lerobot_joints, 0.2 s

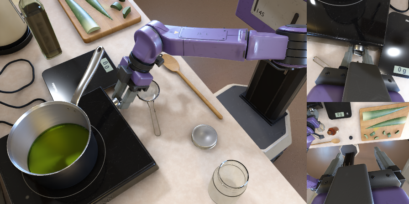R joints 149 4 -7 31 106 163 98, 522 -312 357, 0 0 -100, 0 -100 0, 94. L joints 111 -7 63 48 -62 -73 75, 698 -50 41, 56 0 -83, -3 -100 -2, 32. Torso joints 644. Camera 872 395 733, -30 -46 -83, -82 57 -3
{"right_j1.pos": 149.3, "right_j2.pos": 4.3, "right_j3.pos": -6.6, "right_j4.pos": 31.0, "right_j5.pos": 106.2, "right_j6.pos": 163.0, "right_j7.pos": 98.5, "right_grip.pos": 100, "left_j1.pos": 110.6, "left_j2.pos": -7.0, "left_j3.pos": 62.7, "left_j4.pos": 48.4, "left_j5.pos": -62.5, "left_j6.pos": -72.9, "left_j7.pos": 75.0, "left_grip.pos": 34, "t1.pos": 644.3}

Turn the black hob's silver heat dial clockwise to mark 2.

{"right_j1.pos": 149.1, "right_j2.pos": 4.2, "right_j3.pos": -6.8, "right_j4.pos": 30.7, "right_j5.pos": 105.9, "right_j6.pos": 163.6, "right_j7.pos": 98.0, "right_grip.pos": 100, "left_j1.pos": 109.3, "left_j2.pos": -13.8, "left_j3.pos": 59.9, "left_j4.pos": 40.6, "left_j5.pos": -62.1, "left_j6.pos": -80.4, "left_j7.pos": 69.7, "left_grip.pos": 24, "t1.pos": 644.2}
